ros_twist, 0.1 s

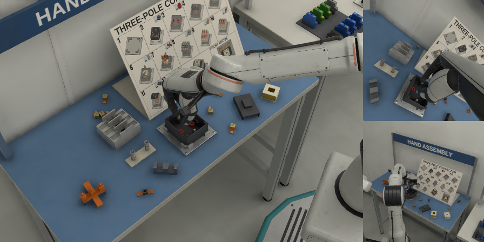R 602 107 96, 0 0 -100, 93 -36 0, 7, tips 21 46 177, 22 87 178, 9 62 105, -14 57 94, -30 56 84. Base. Camera 230 835 1115, 28 -55 -79, -89 -45 0

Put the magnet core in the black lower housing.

twist: {linear: {x: -0.007, y: 0.054, z: 0.016}, angular: {x: -0.01, y: 0.00, z: -0.34}}
gripper: {position: 0.009}
thumb: {thumb_x: -0.002, thumb_y: -0.026, thumb_z: 0.000}
index: {index_x: 0.002, index_y: 0.022, index_z: 0.000}
middle: {middle_x: 0.000, middle_y: 0.000, middle_z: 0.000}
ring: {ring_x: 0.000, ring_y: 0.000, ring_z: 0.000}
little: {little_x: 0.000, little_y: 0.000, little_z: 0.000}
cmd_vel: {linear: {x: 0.000, y: 0.000}, angular: {z: 0.00}}
